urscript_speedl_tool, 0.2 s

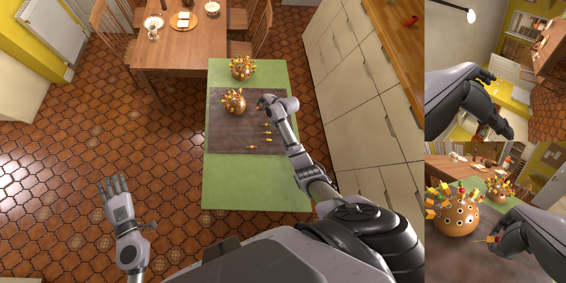R 281 740 461, -22 97 2, -2 -3 100, 0, tips 14 36 124, 22 59 125, 5 45 63, -12 43 56, -28 40 51. L -355 579 -4, -63 60 49, -1 62 -78, 96, tips 15 12 123, 26 -105 124, 5 -106 125, -16 -106 122, -40 -102 103. Base. Camera 840, 0 95 31, 100 0 0

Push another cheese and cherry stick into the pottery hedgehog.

speedl(in_tool([0.065, 0.218, 0.013, 0.02, -0.34, -0.43]), a=5) # right
rq_move(255) # right
set_thumb([0.002, 0.011, -0.005]) # right
set_index([0.000, -0.011, -0.005]) # right
set_middle([0.000, 0.000, 0.000]) # right
set_ring([0.000, 0.000, 0.000]) # right
set_little([0.000, 0.000, 0.000]) # right
speedl(in_tool([0.000, 0.000, 0.000, 0.00, 0.00, 0.00]), a=5) # left
rq_move(0) # left
set_thumb([0.000, 0.000, 0.000]) # left
set_index([0.000, 0.000, 0.000]) # left
set_middle([0.000, 0.000, 0.000]) # left
set_ring([0.000, 0.000, 0.000]) # left
set_little([0.000, 0.000, 0.000]) # left
set_base([0.000, 0.000, 0.00])
